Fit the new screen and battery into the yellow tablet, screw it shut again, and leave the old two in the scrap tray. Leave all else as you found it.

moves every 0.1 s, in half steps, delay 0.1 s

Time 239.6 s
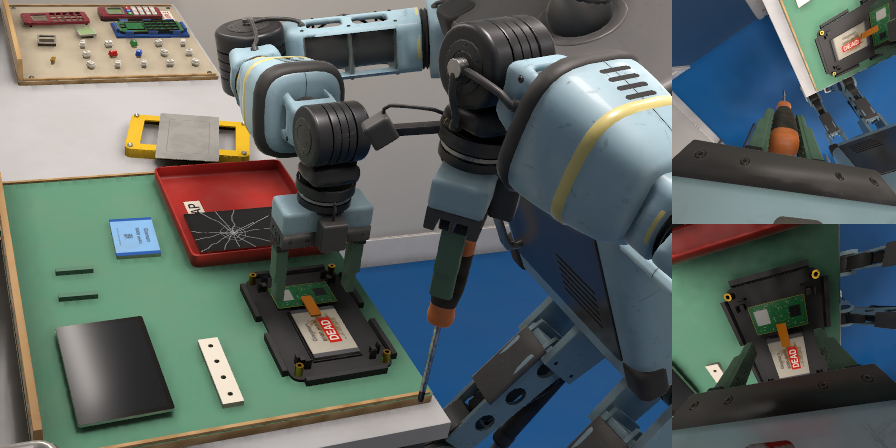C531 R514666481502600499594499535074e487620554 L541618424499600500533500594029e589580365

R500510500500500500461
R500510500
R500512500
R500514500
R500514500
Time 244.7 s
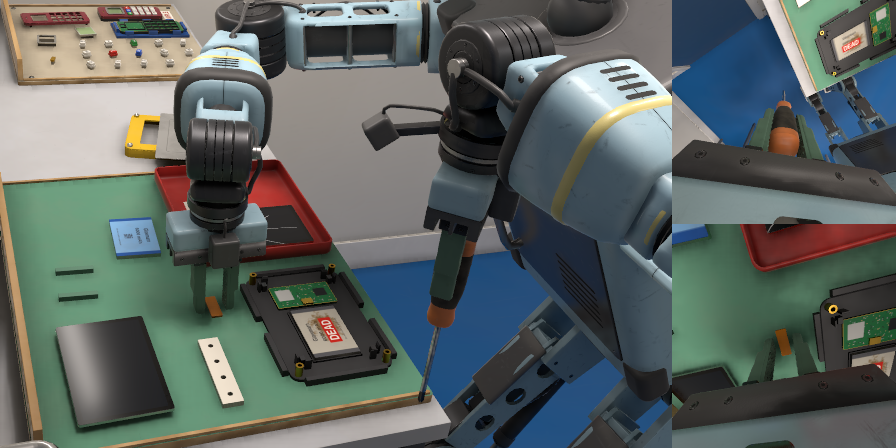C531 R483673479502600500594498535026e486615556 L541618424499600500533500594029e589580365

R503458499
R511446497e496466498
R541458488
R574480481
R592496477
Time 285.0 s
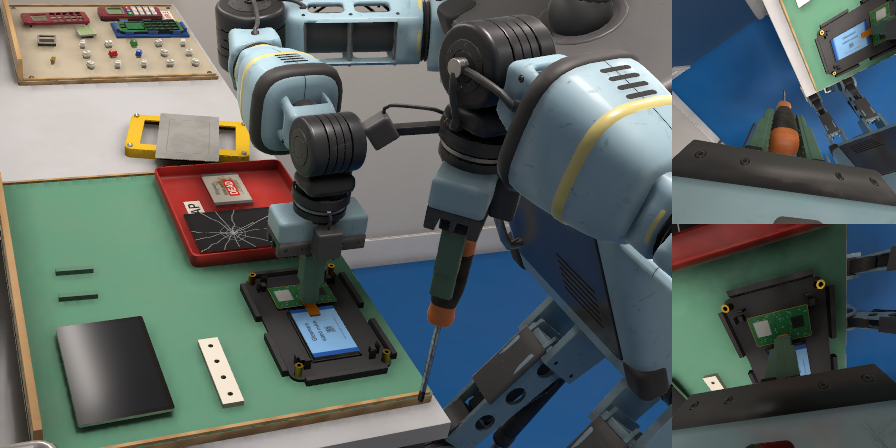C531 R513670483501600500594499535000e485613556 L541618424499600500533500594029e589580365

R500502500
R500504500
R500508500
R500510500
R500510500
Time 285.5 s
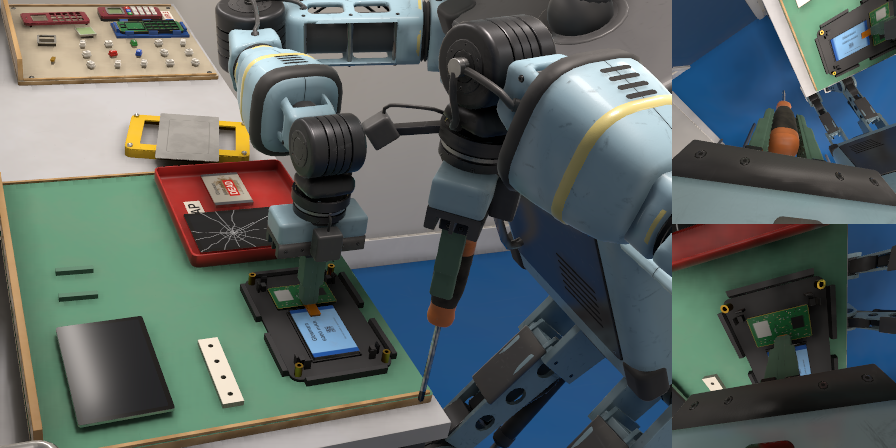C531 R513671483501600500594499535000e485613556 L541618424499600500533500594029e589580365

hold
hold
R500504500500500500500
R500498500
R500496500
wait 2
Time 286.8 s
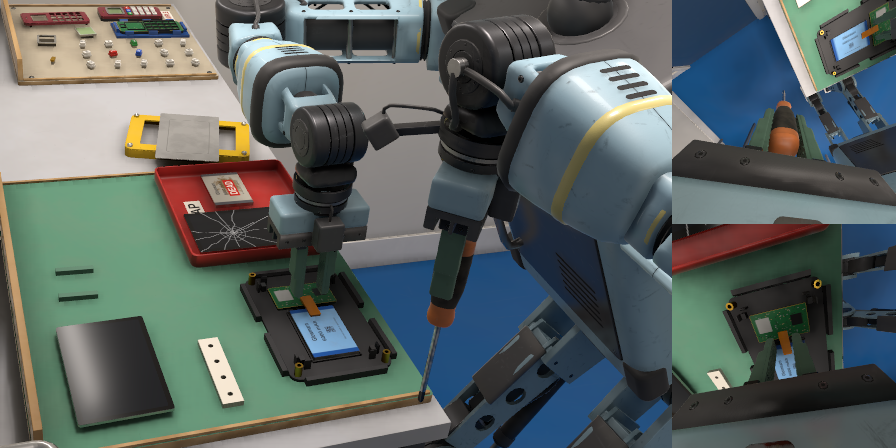C531 R513666483501600500594499535026e485611556 L541618424499600500533500594029e589580365

R506510485
R504516489
R500506496500502500500
hold
hold
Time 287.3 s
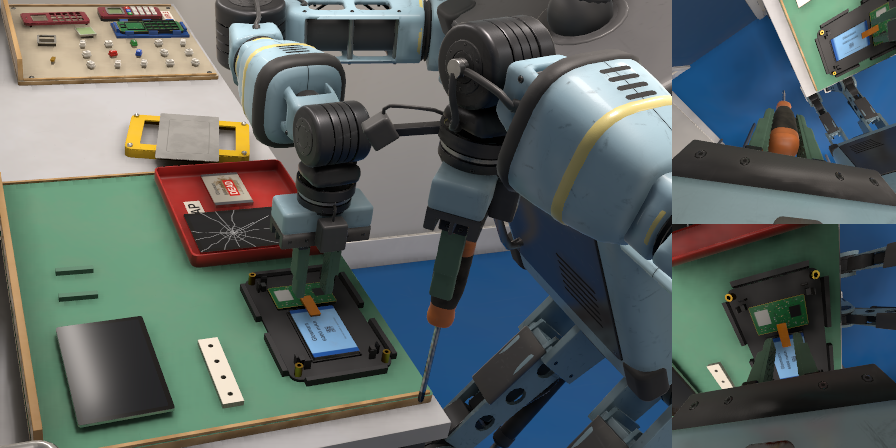C531 R514666481501600500594499535026e485611553 L541618424499600500533500594029e589580365

R499486502500500500540
R495474509500500500540
R483480536500502500540
R468494567500504500540e497490580
R454502593500506500540e504490605
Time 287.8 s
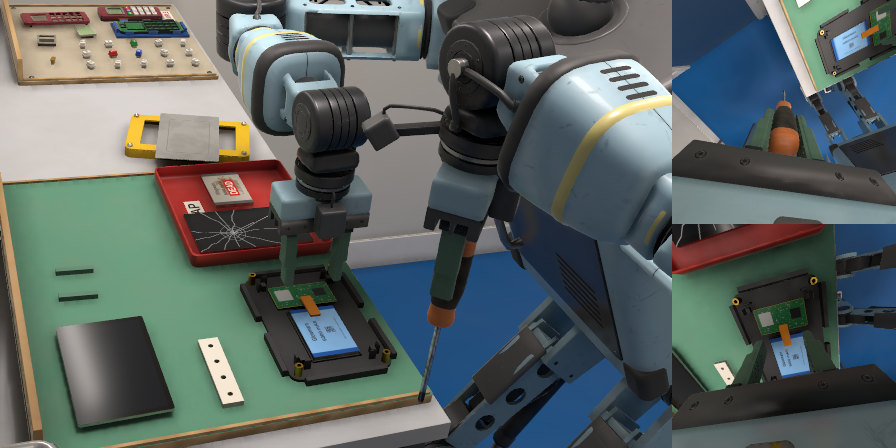C531 R512662484501600500594499534059e485609557 L541618424499600500533500594029e589580365

R447504606500508500537
R447504610501508498500
R447502610501508498500
R447502610502506501500
R444504611502508501500
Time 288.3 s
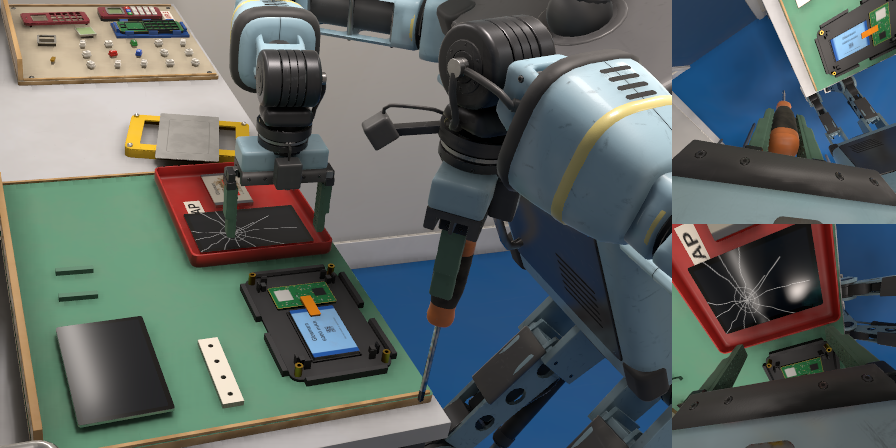C531 R499663512501600499596499528110e490608589 L541618424499600500533500594029e589580365

R445504609503508499500e557492600
R445502609501508498500e562488591
R445502609500508500500e566492584
R447504610502508501500e564496571
R445504609502506501500e561494560
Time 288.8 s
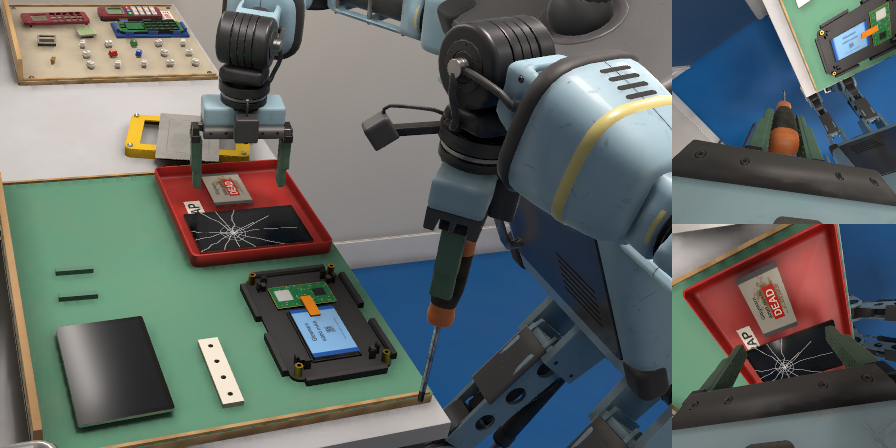C531 R484663542501600499598499521110e507606616 L541618424499600500533500594029e589580365

R445502609500506500500
R446502607501508498500
R445504609503508499500
R448504604502508501500
R452502597500506500500
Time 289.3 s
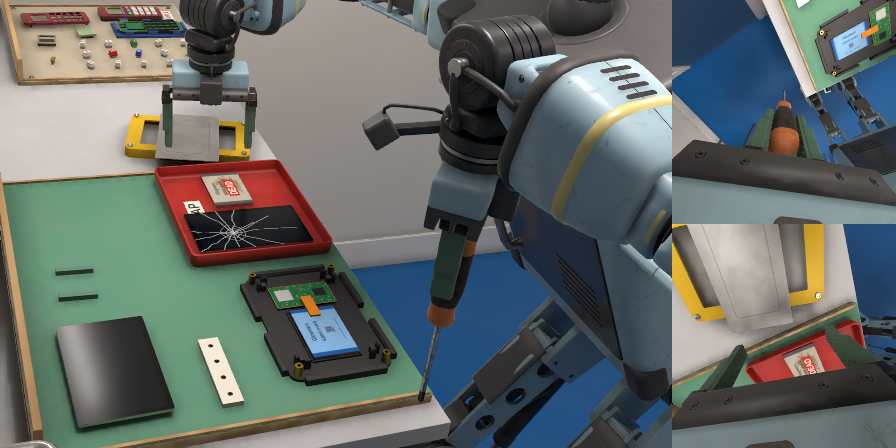C531 R469664572501600499599499514110e521605629 L541618424499600500533500594029e589580365

R463502576500504500500
R473502554502504501500
R486500526
hold
hold
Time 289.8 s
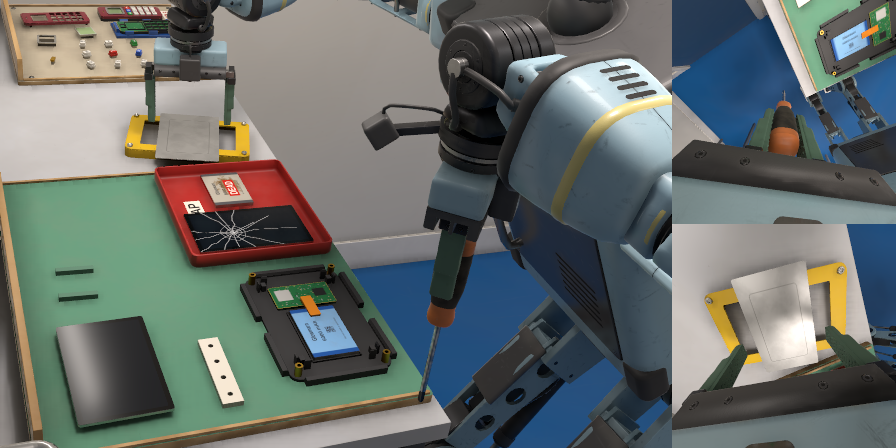C531 R460665590501600500600499510110e525605631 L541618424499600500533500594029e589580365

hold
R498514499
R498526499
R498532499
R498530499
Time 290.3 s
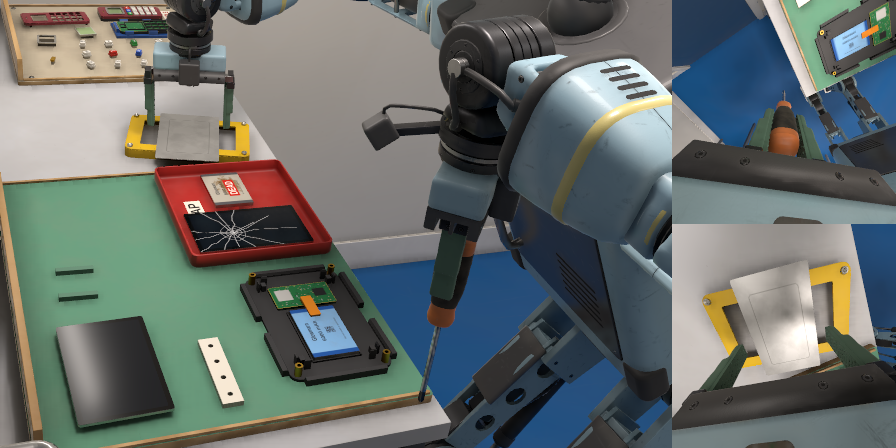C531 R460667590501600500600499510110e525605631 L541618424499600500533500594029e589580365

R500524500
R500518500
R500514500
R500510500
hold
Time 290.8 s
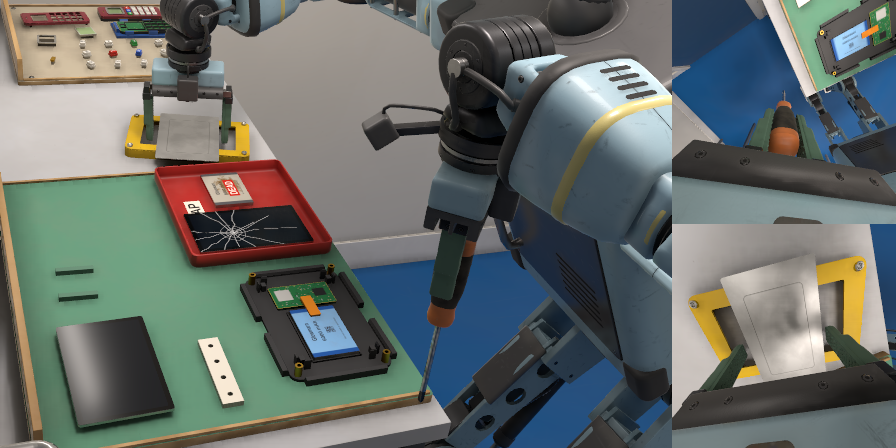C531 R460673590501600500600499510110e524607630 L541618424499600500533500594029e589580365

hold
hold
R500500500500500500487
hold
hold
hold
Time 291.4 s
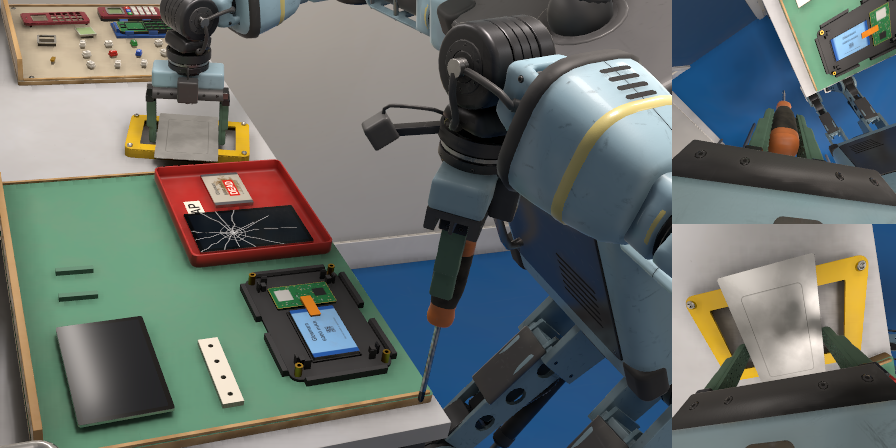C531 R460674590501600500600499510099e524607630 L541618424499600500533500594029e589580365

R500492500
R500480500
R501462498
R504444493
R515446467500498500500
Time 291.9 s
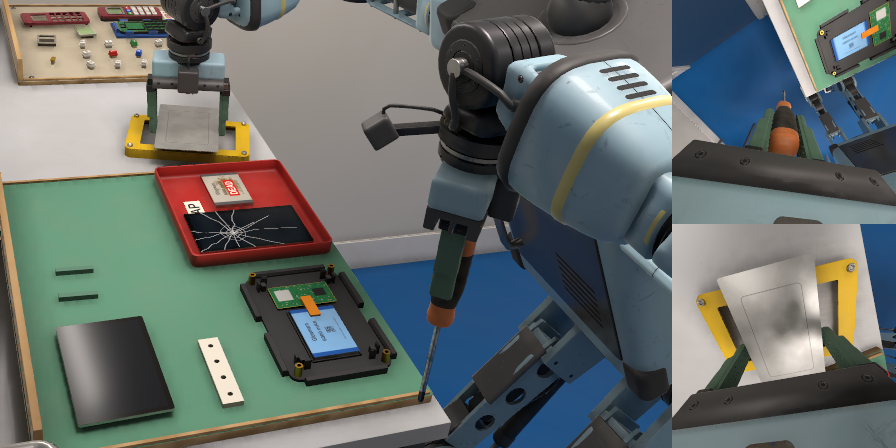C531 R460668590501600500600499510099e525606631 L541618424499600500533500594029e589580365

R532472433500496500500
R545492409500494500500
R550502400500494500500e471496482
R551504398500492500500
R551504398498492499500
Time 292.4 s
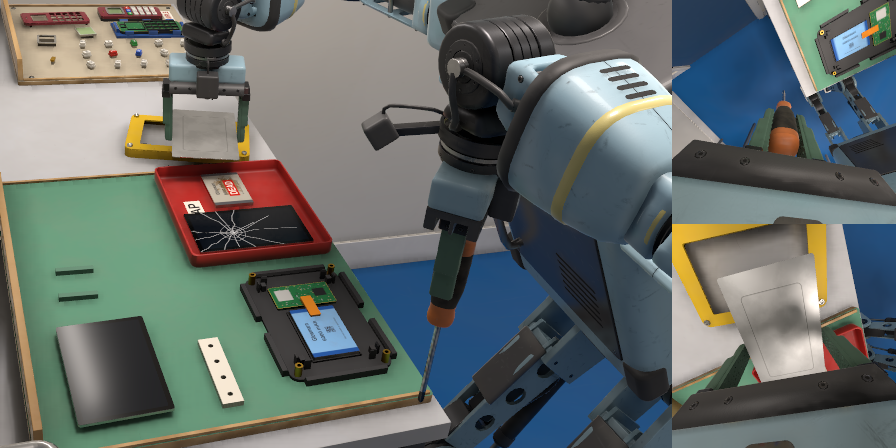C531 R470663569500600500599500514099e521605628 L541618424499600500533500594029e589580365

R551506398498494499500
R550506395500494500500
R551506398500494500500e441504441
R552506396498494499500e441502433
R549504397497494501500e442508423
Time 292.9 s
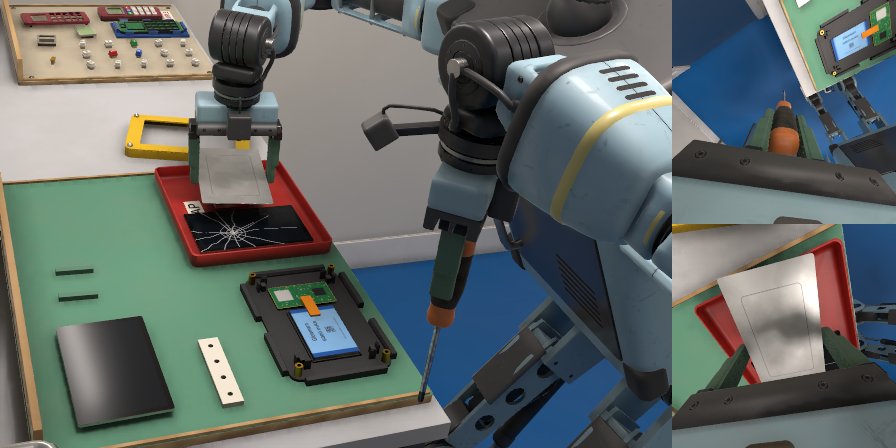C531 R484664541501600500598499520099e507606616 L541618424500600500533500594029e589580365

R550504395497492501500e443508417
R551506398500492500500e445508409
R551506398500494500500e450510400
R550504395498494499500e456510392
R549504397498494499500e466508388
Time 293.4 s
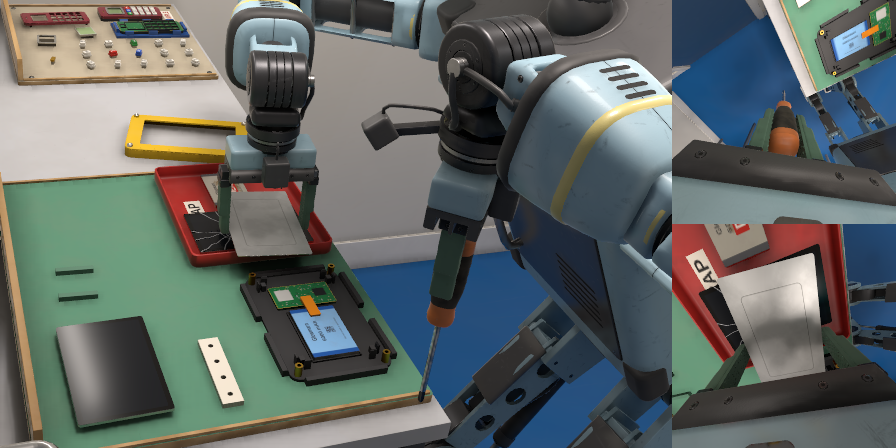C531 R498666512501600500596499526099e492609592 L541618424500600500533500594029e589580365

R551504398500492500500
R551504398500492500500
R549504402498494499500
R546504407497494501500
R539504421
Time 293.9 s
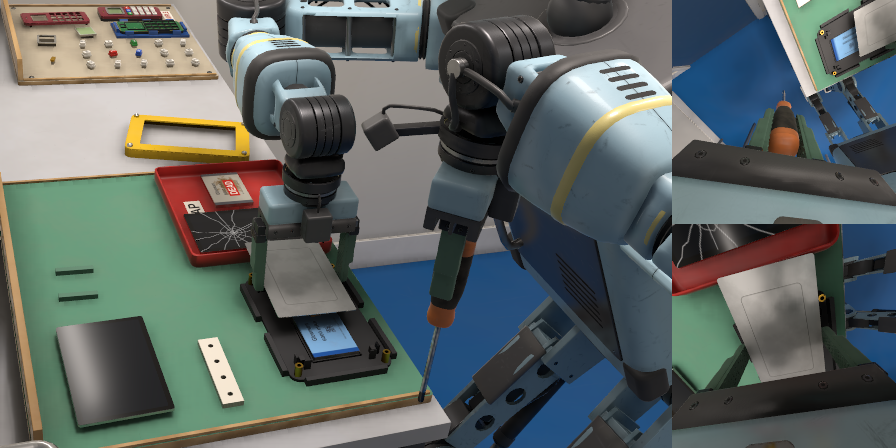C531 R511667485501600500595499532099e485611561 L541618424500600500533500594029e589580365

R530502441500496500500
R517502464
hold
R501500498
hold
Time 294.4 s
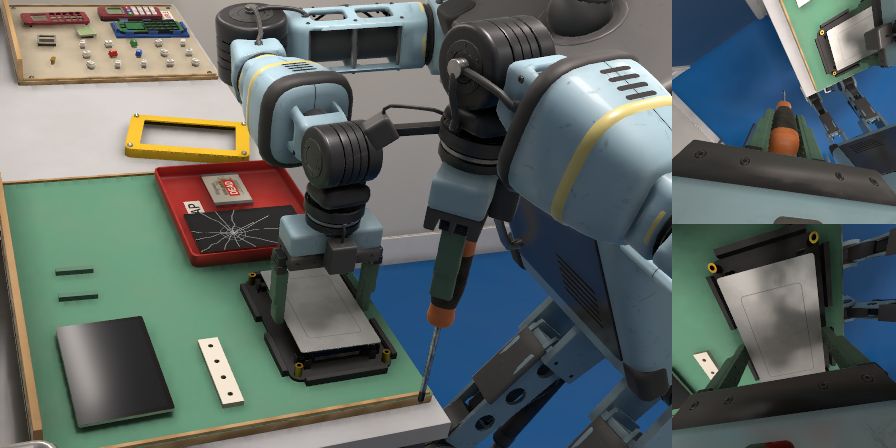C531 R517668473501600500594499535099e487613545 L541618424499600500533500594029e589580365

hold
R498510504
R498518508500498500500
R499518506e499502506
R501514503
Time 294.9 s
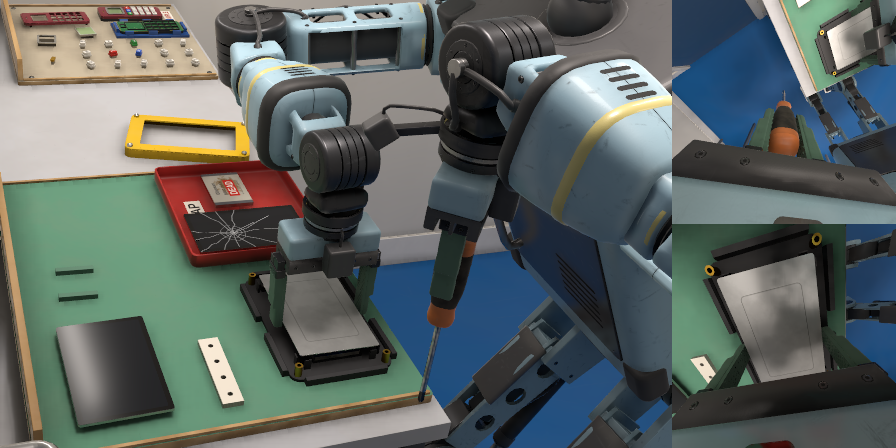C531 R516670474501600500594499535099e487614546 L541618424499600500533500594029e589580365

R500510500
R500508500
hold
R500504500
hold
hold
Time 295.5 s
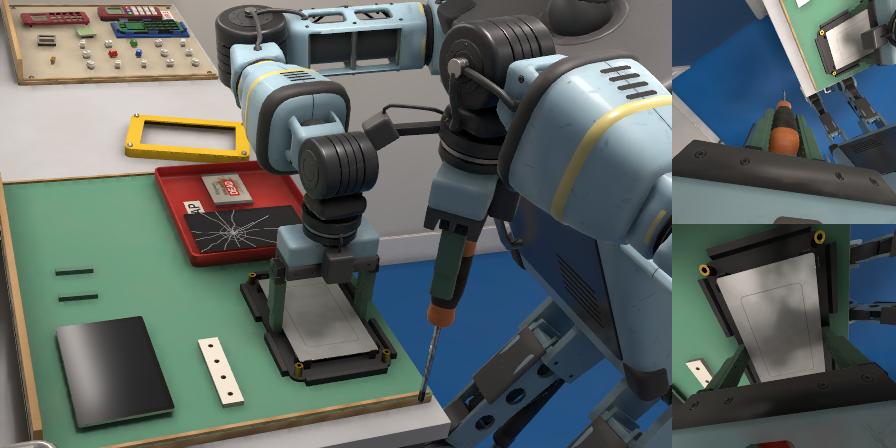C531 R516672474501600500593499536099e487614546 L541618424499600500533500594029e589580365

R500502500499500502511
R500500500
hold
R498496499
R498486499
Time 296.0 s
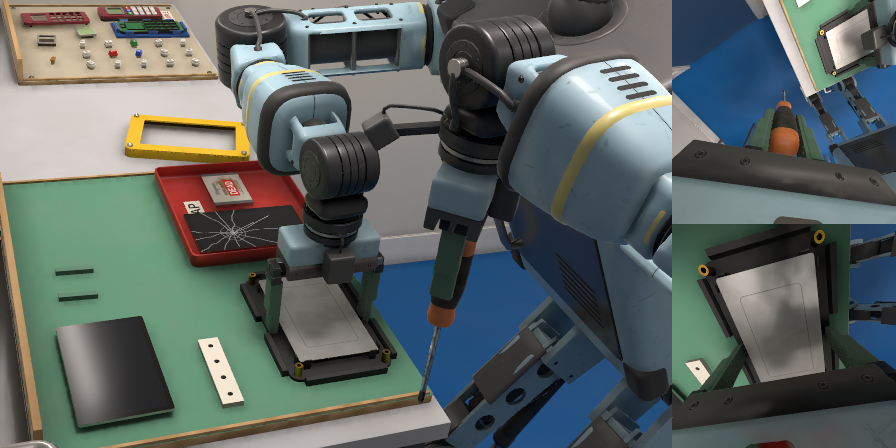C531 R517672474501600500593499536110e487614546 L541618424499600500533500594029e589580365

R498474499
R493458496
R481450489
R451466473
R422490455
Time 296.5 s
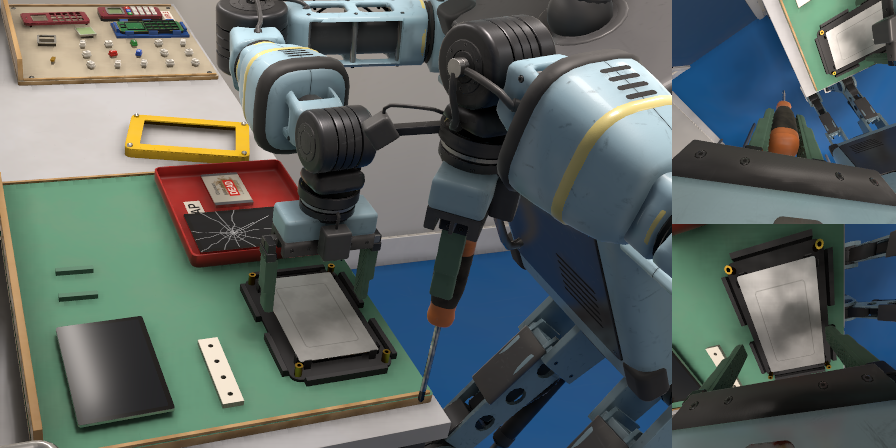C531 R513663473501600499593500536110e486610546 L541618424499600500533500594029e589580365

R406500447
R404502446500500500500
R405504444500500500500
R405506444
R406504447
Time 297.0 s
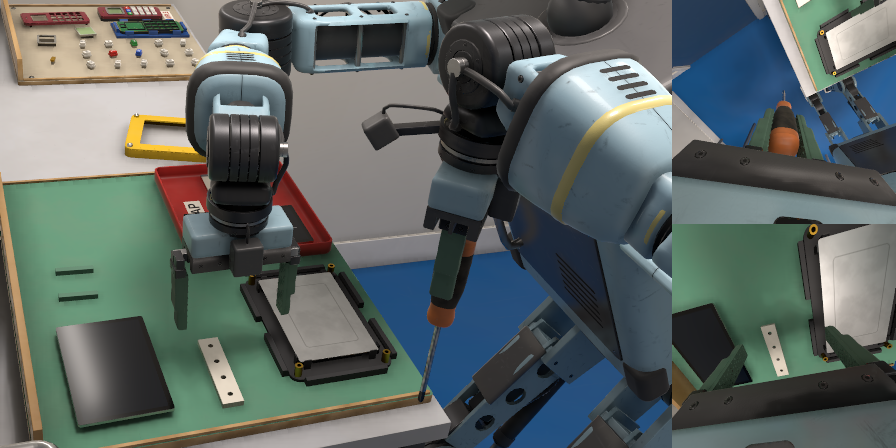C531 R491662460501600500593499536110e488609537 L541618424499600500533500594029e589580365

R411504449
R425504454
R435504460500500500500
R441502466
R452502471
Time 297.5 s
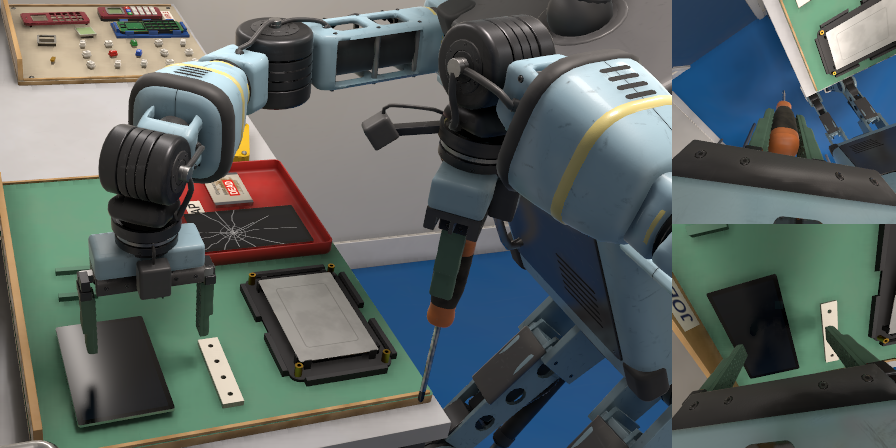C531 R467663447502600500593498535110e495608520 L541618424499600500533500594029e589580365

R461502476
R476502485
hold
hold
hold
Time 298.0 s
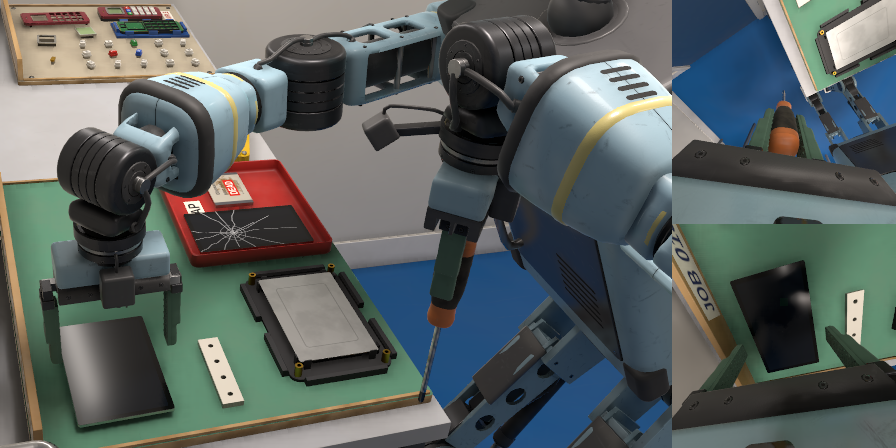C531 R460663443501600500593499535110e505607505 L541618424499600500533500594029e589580365

R498514499
R498526499500498500500
R500530500
R498526499500498500500
R498516499
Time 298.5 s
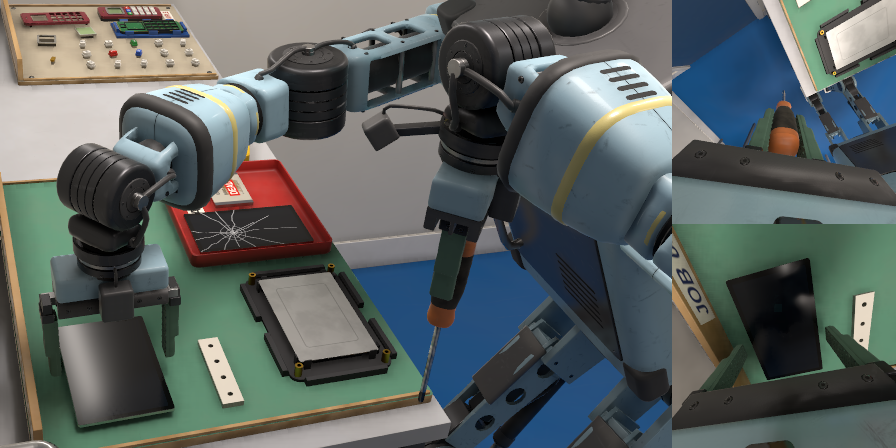C531 R460668443501600500593499536110e506609504 L541618424499600500533500594029e589580365

hold
R500500500
hold
hold
R502508501
R502514501
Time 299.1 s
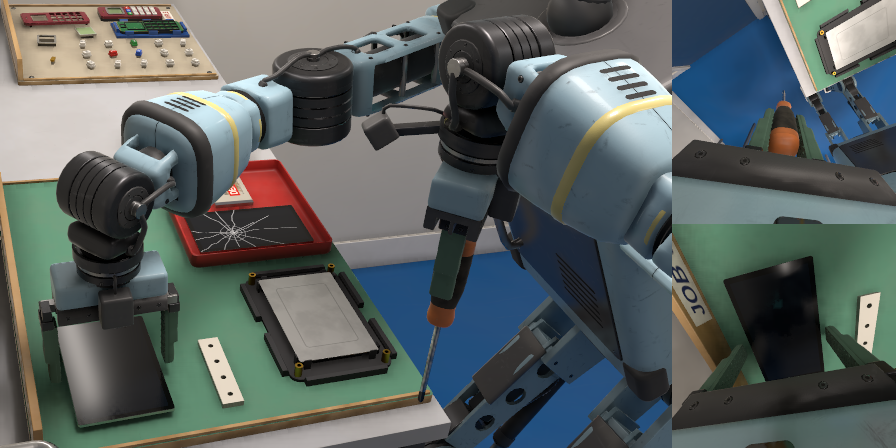C531 R460670443501600500593499537110e508610503 L541618424499600500533500594029e589580365

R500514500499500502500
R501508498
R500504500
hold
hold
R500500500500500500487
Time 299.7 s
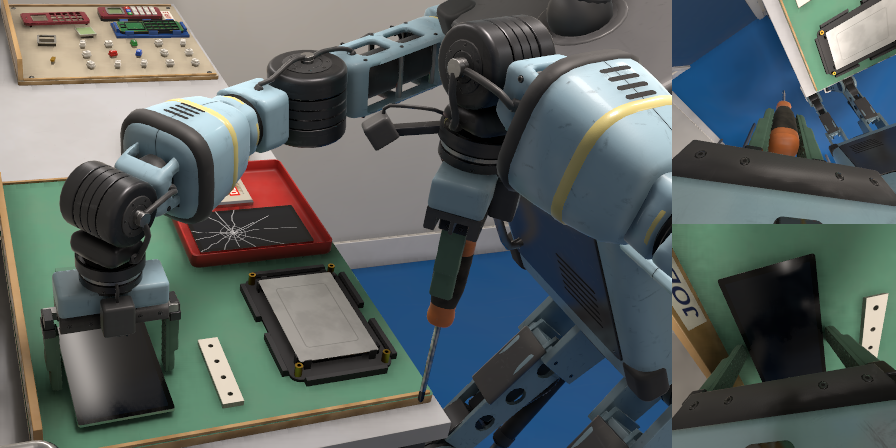C531 R460672443500600499593500537110e506612504 L541618424499600500533500594029e589580365

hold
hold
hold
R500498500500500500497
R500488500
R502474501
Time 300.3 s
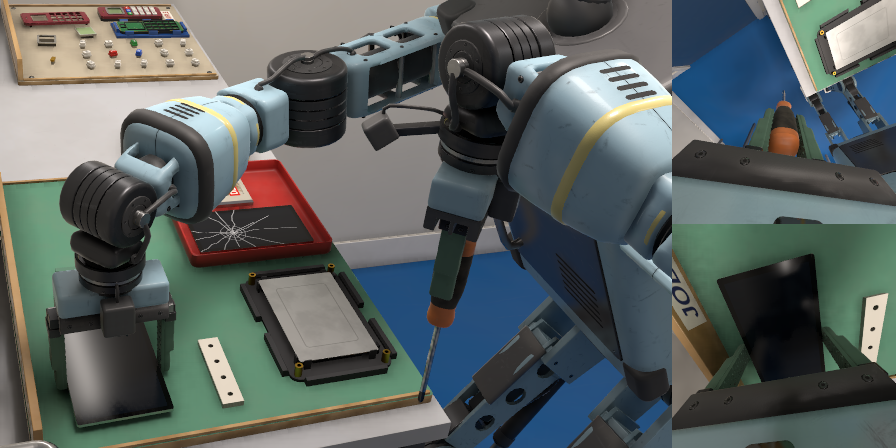C531 R460672443500600500593500537100e506612504 L541618424499600500533500594029e589580365

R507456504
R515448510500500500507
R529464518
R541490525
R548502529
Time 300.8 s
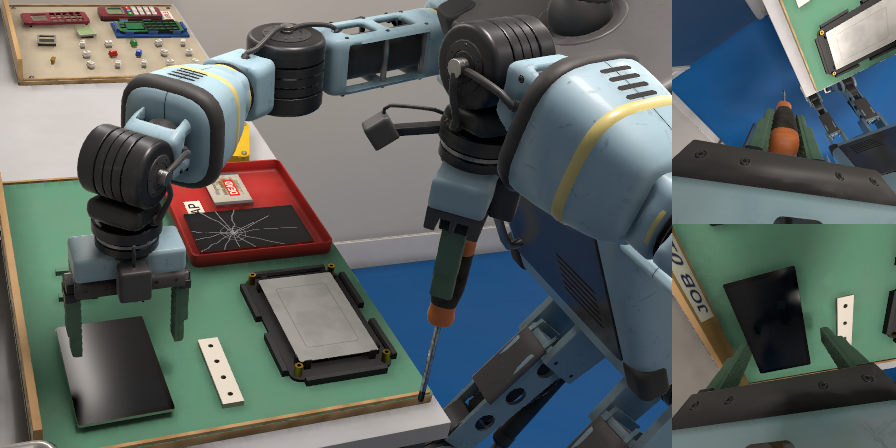C531 R465662445500600499593500537097e499607514 L541618424499600500533500594029e589580365

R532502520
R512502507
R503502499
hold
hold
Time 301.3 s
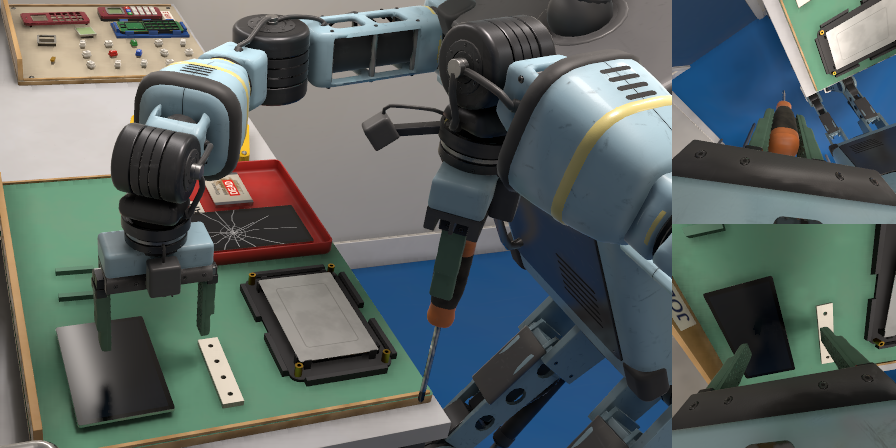C531 R470663448501600500593500537097e494608522 L541618424499600500533500594029e589580365

R489500496500500500513
R476502489
R465502481
R460502478
R463500480501500498500
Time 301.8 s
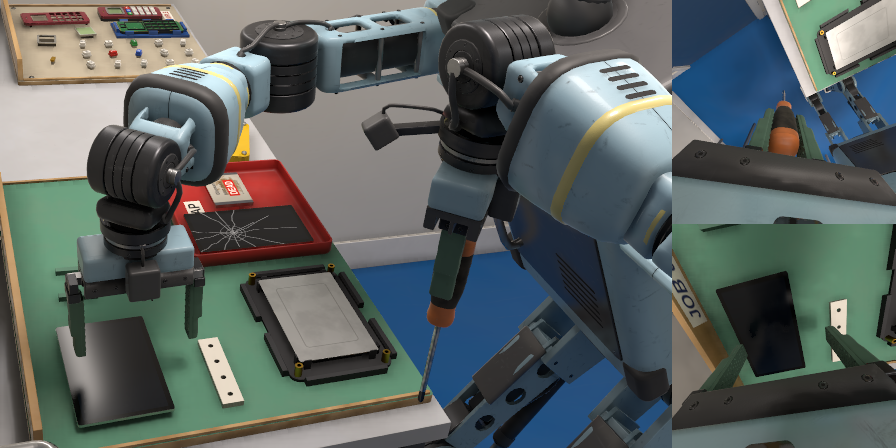C531 R464663446501600500593499537110e496608517 L541618424499600500533500594029e589580365

R473500487
R488500493
R495500497499500502500
R497500501
hold
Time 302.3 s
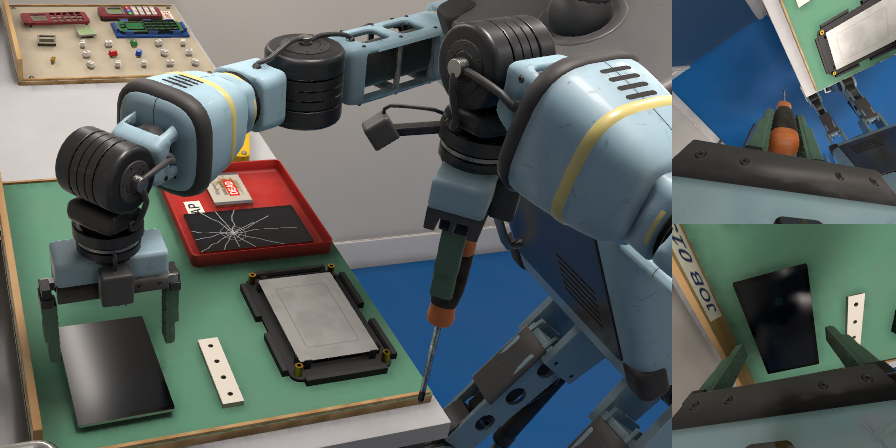C531 R460663443501600500593499537110e505607506 L541618424499600500533500594029e589580365

hold
R500514500
R500526500
R500530500
R500528500
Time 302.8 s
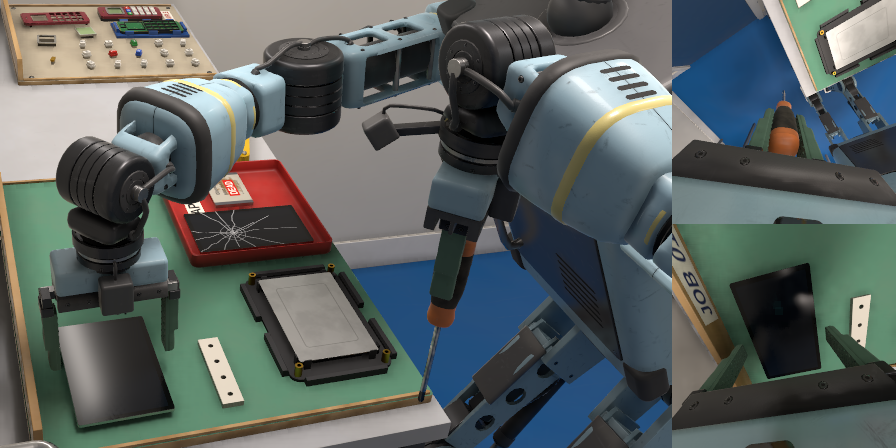C531 R460667444501600500593499537110e504609506 L541618424499600500533500594029e589580365

R500524500
R500518500
R500512500
R500508500
R500504500
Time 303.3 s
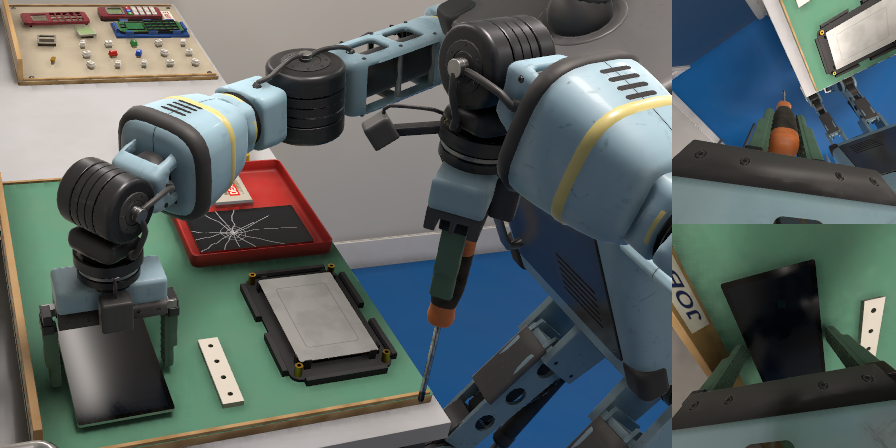C531 R459672444501600500593499537110e506612505 L541618424499600500533500594029e589580365

hold
hold
R500500500500500500486
hold
hold
hold
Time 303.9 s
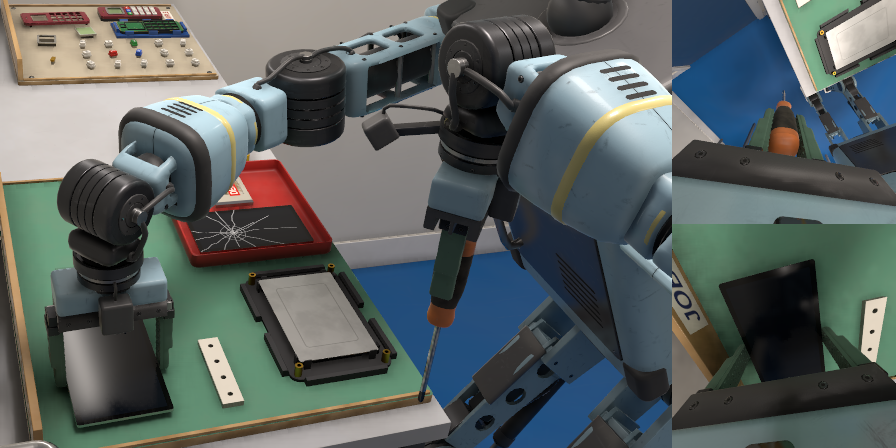C531 R459672444501600500593499537099e506612505 L541618424499600500533500594029e589580365

hold
R500500500500500500496
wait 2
R500488500
R500474500
R504454505
R516446509
R529464518
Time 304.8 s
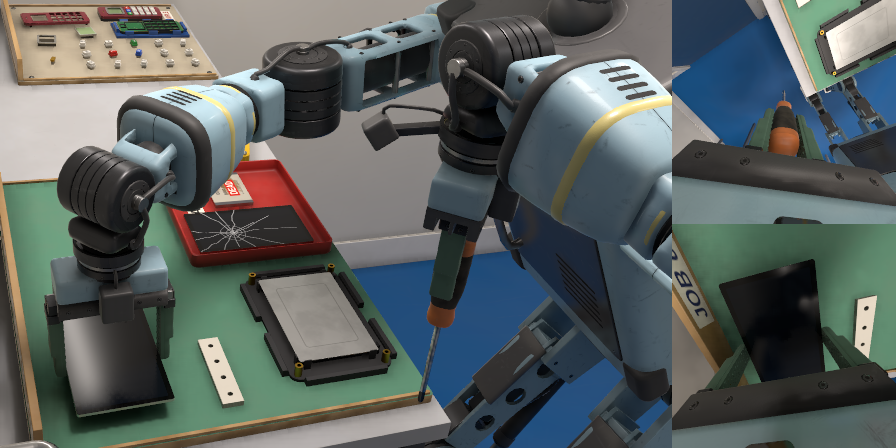C531 R460669444501600500593499537099e503609507 L541618424499600500533500594029e589580365

R543488526
R548500529
R553502531500502500500
R569506540
R583508548
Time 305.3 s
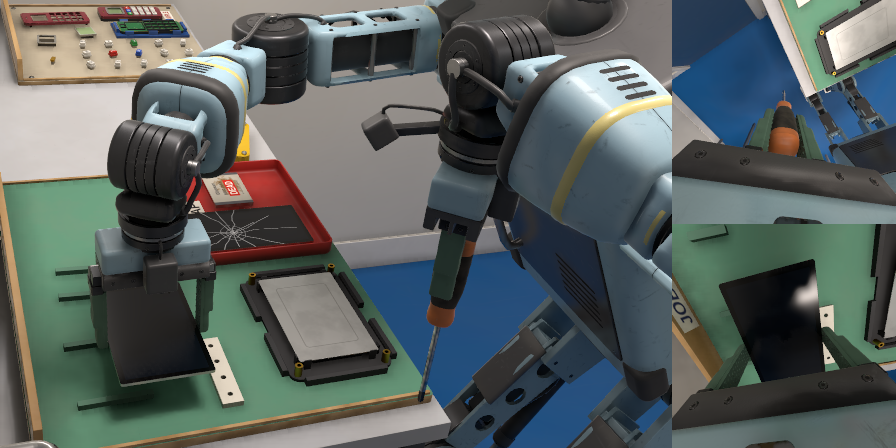C531 R470662449501600500593499537099e493608524 L541618424499600500533500594029e589580365

R592508553
R597506553
R598506554
R597508553
R591508550500500500500
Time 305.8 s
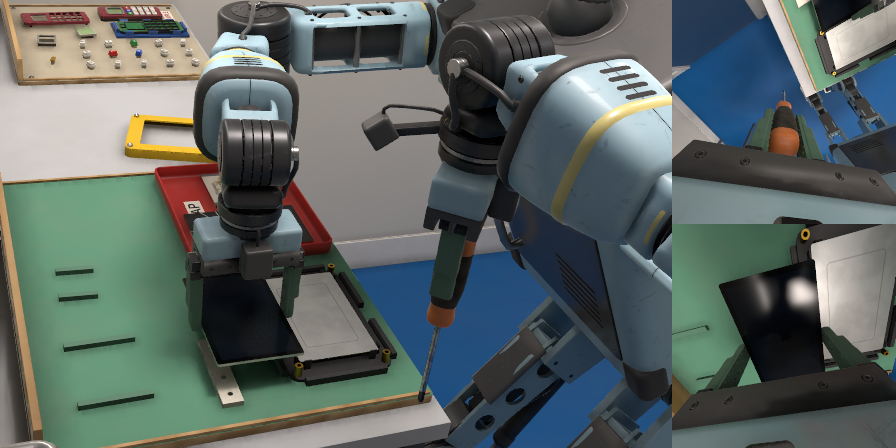C531 R496665463501600499593499536099e487610541 L541618424499600500533500594029e589580365

R583506545
R565504535
R544504524
R524502511
hold
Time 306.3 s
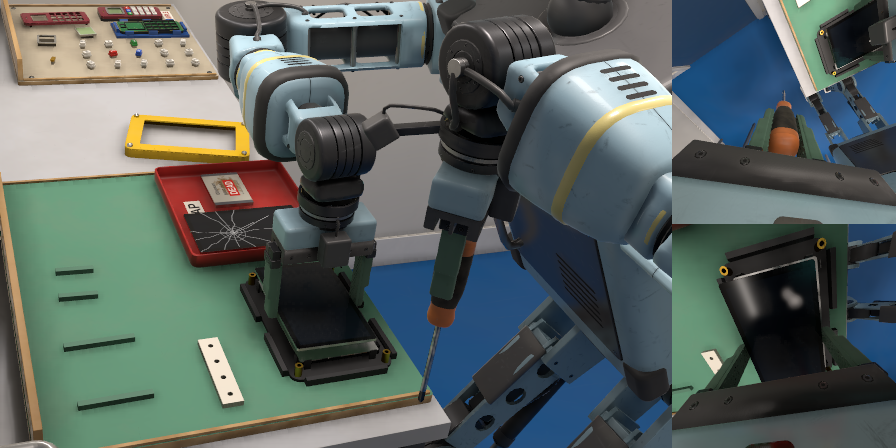C531 R515666474501600499593500536099e486612546 L541618424499600500533500594029e589580365

hold
hold
R498508504500502500500
R497516505
R497518505
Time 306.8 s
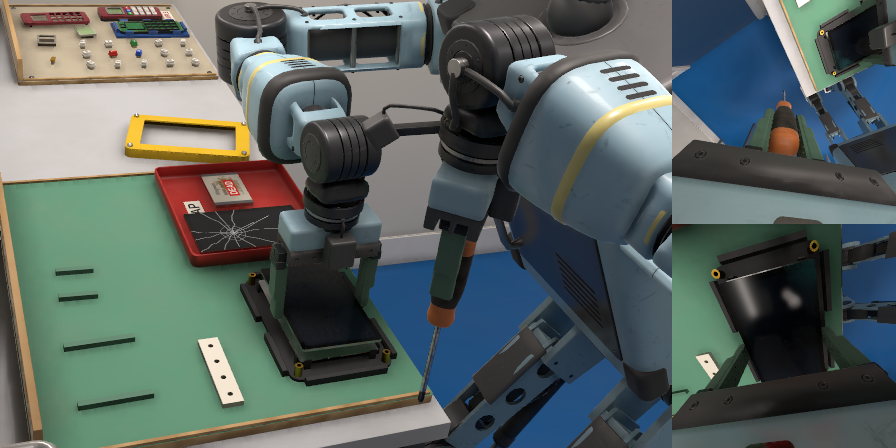C531 R516668475501600500594499535099e486613547 L541618424499600500533500594029e589580365

R499514502
R500510500
R500506500
R500506500
hold
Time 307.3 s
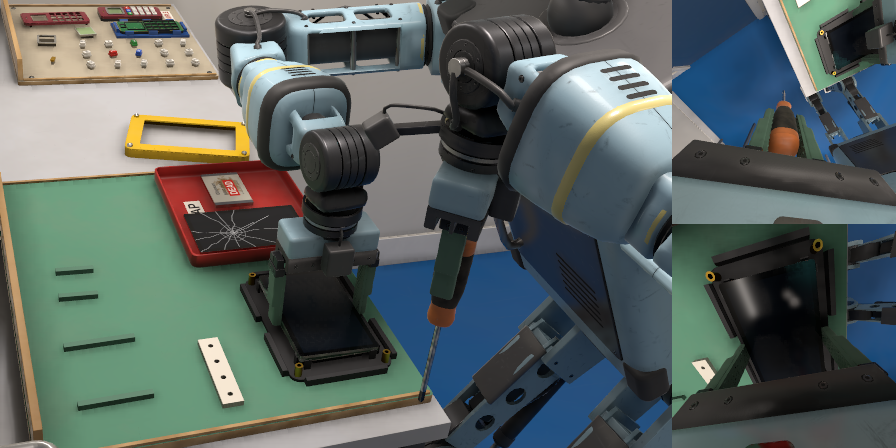C531 R516670475500600499594500535099e486615547 L541618424499600500533500594029e589580365

hold
R500504500
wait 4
R500502500501500498511
R500500500
hold
R500496500
R500484500
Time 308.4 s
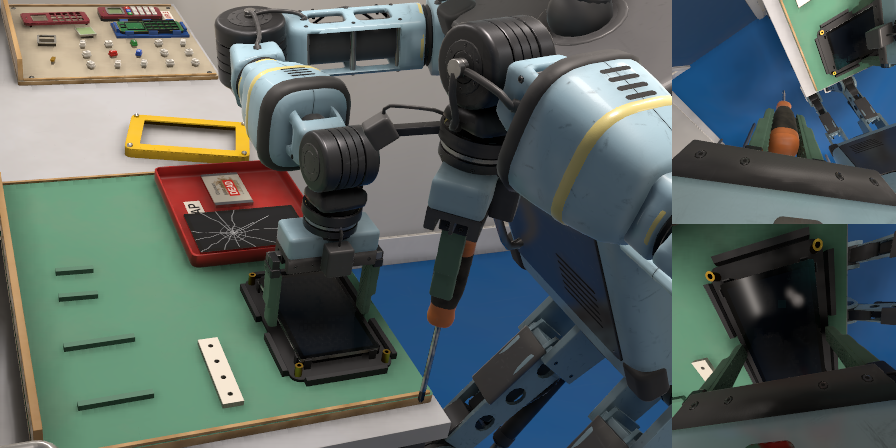C531 R516671475501600500594500535110e486615547 L541618424499600500533500594029e589580365

R498472504500498500500
R490462522500494500500
R481460544500488500500
R466474575501478498500e492480587
R454494600501470498500e498484613
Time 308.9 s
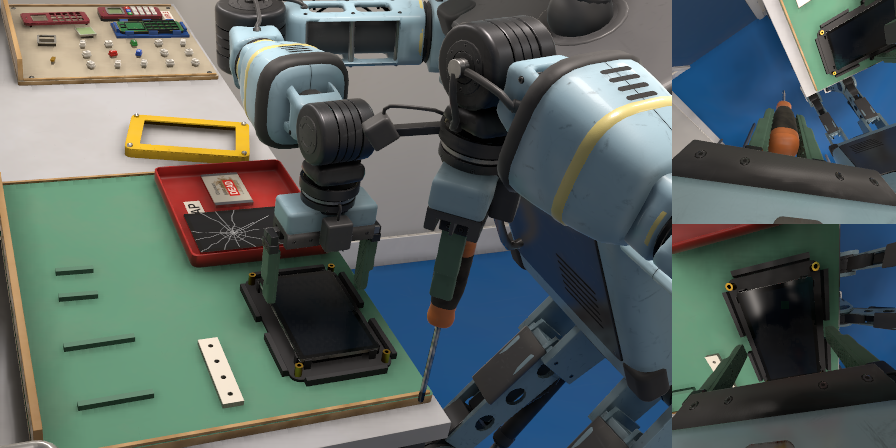C531 R515664478501600500593499538110e485611552 L541618424499600500533500594029e589580365

R450502612501468498500
R453502611500468500500
R451502610500468500500
R451504610500468500500
R451502610501468498500
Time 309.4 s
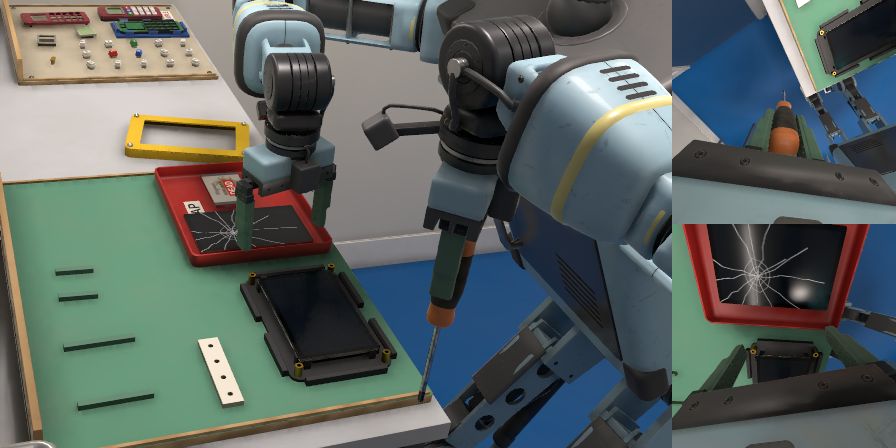C531 R501662509501600499577500564110e489609586 L541618424499600500533500594029e589580365

R451502610501468498500
R451502610500468500500e564488596
R450502609500468500500e565486586
R450500609500466500500e566488575
R451502610501466498500
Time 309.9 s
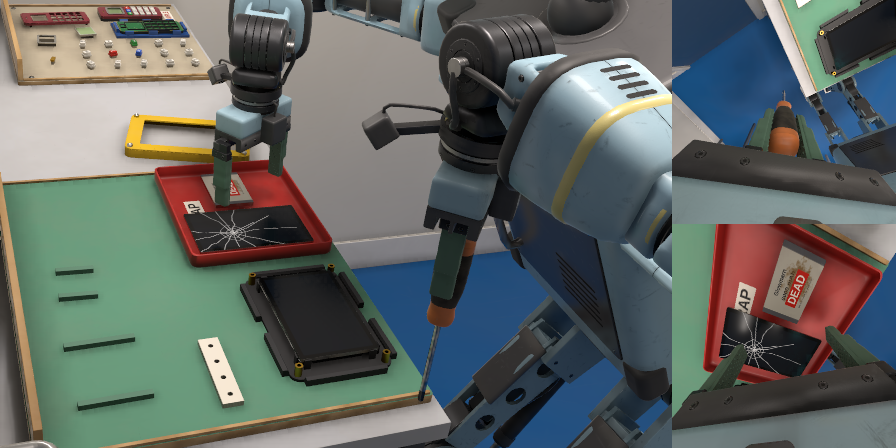C531 R488663539501600499554500584110e506606615 L541618424499600500533500594029e589580365

R450500609500468500500
R451504610500468500500
R451502610500466500500
R451502610501466498500
R450502609501468498500
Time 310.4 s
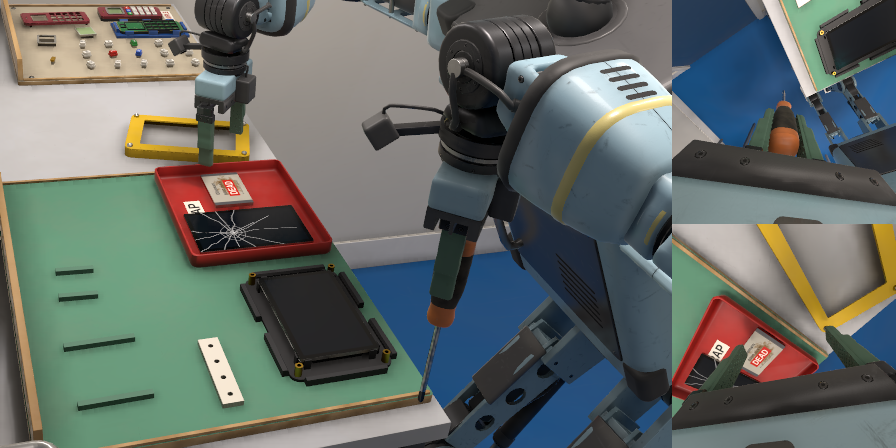C531 R476663567501600499530501596110e523605630 L541618424499600500533500594029e589580365

R451502607500468500500
R451502606500468500500
R456502597500470500500
R466502575500478500500
R475500550502484501500
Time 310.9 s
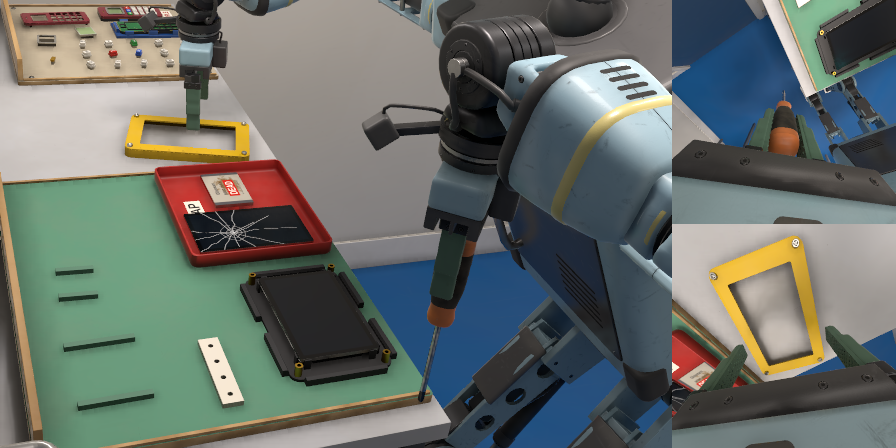C531 R462664599502600499498501600110e530605634 L541618424499600500533500594029e589580365

R487500525
R496500507
R500500500500500500500
hold
R500502500500500500460
R499510502500500500460
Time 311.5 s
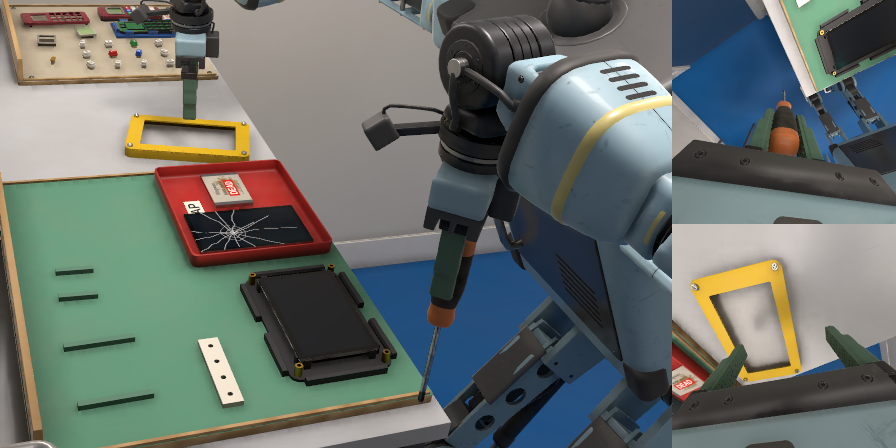C531 R458664606501600500490500600110e530605634 L541618424499600500533500594029e589580365

R500518504500502500460
R500520504500502500460
R500522504500502500460
R500522504
R500520504
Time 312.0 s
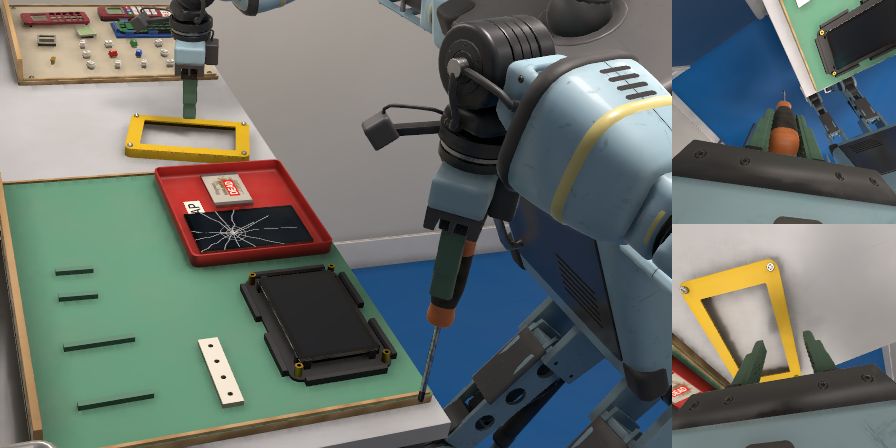C531 R458668607501600500492500600045e530605634 L541618424499600500533500594029e589580365

R501518503
R500518500
R500514500
R500508500
hold
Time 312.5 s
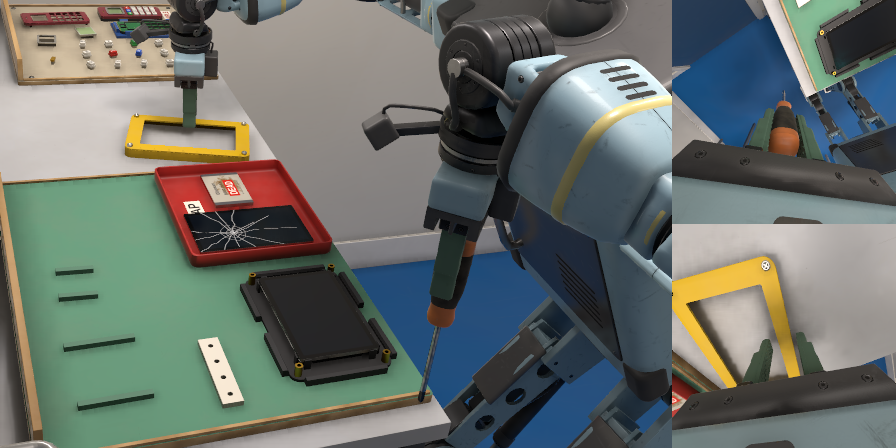C531 R458673607501600500492500600034e529606634 L541618424499600500533500594029e589580365

R500502500
hold
hold
R499502502498500504500
R501504503497502505500
R502502501
